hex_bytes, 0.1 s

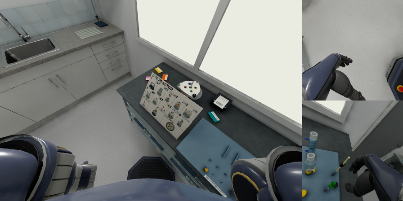R 614 589 -174, 5 99 9, 97 -7 23, 33, tips 15 23 124, 24 70 125, 7 71 125, -10 41 65, -21 39 60. L -467 976 -55, 43 81 -40, 71 -57 -41, 96, tips 15 12 123, 21 -106 124, 4 -106 125, -13 -107 122, -28 -104 102. Base. Camera 1570, 0 82 57, 100 0 0

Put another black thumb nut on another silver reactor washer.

7DC7FA92D7FA8147A0A6B800800800800800800800800800800800800800800800800800800800800800000800800800800800800800800800800800800800800800800800800
